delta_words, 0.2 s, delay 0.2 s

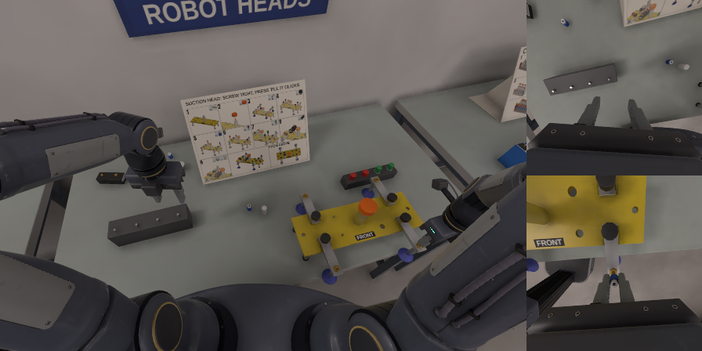R 435 617 236, 0 100 0, 96 0 28, 15. L -239 530 318, 0 100 0, 100 0 -2, 50. Base. Head 1 54. Camera 1596, 0 81 59, 100 0 0

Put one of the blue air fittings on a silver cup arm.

R left 2 tipaway 0 close 15 L right 0 tipaway 0 B500500500
